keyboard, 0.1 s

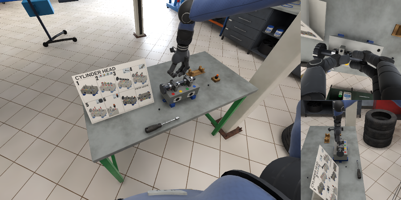R 168 540 671, 0 100 1, 84 -1 55, 0, tips 0 -13 158, 15 12 161, -15 7 158. Base. Head -12 49. Camera 1539, 0 76 65, 100 0 0

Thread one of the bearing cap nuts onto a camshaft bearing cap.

> s15 q4 x1
